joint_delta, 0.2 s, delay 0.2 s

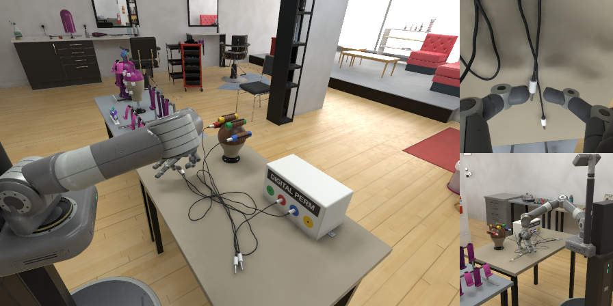R joints 18 69 74 105 -86 71 -126, 496 336 50, -7 18 -98, -99 -8 6, 18, tips 0 -22 158, 30 124 157, 0 20 160, -30 123 159. Torso joints 710. Camera 346 -621 724, 32 79 -52, 93 -36 3

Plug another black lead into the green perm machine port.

R490525469499478468518499t500500501i500500500m500500500r500502498
